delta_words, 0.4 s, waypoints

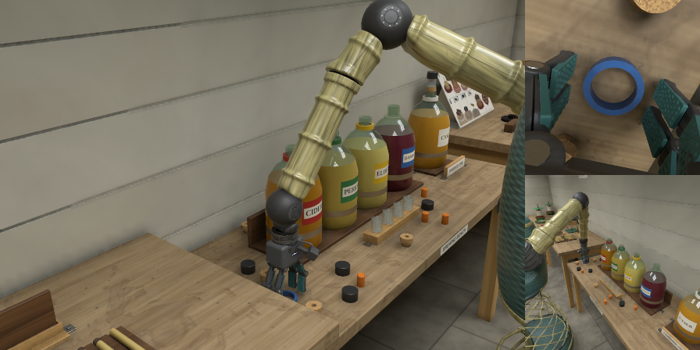R 33 743 1112, 0 100 0, -67 0 -74, 76. Base. Camera 770, -1 36 93, 100 3 0

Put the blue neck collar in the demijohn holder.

R down 8 tipaway 0 B500500500
